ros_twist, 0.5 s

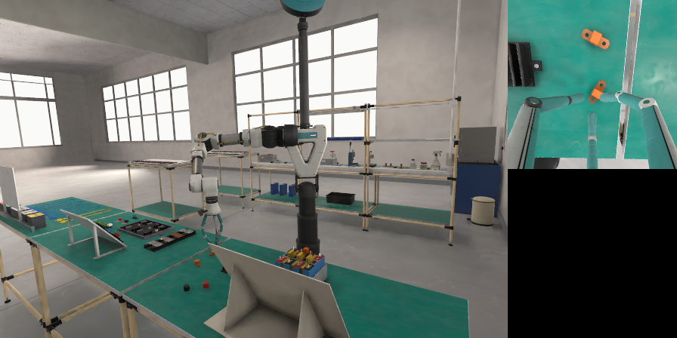R 305 -491 73, 0 1 -100, -85 -52 0, 31, tips 0 -22 199, 19 11 199, -20 11 199. Base. Camera 1608 -115 622, -98 -12 -14, -12 99 -4

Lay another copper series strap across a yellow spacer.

twist: {linear: {x: -0.001, y: -0.003, z: -0.003}, angular: {x: 0.00, y: 0.00, z: 0.00}}
gripper: {position: 0.031}
thumb: {thumb_x: 0.000, thumb_y: 0.000, thumb_z: 0.000}
index: {index_x: 0.000, index_y: 0.000, index_z: 0.000}
middle: {middle_x: 0.000, middle_y: 0.000, middle_z: 0.000}
cmd_vel: {linear: {x: 0.000, y: 0.000}, angular: {z: 0.000}}
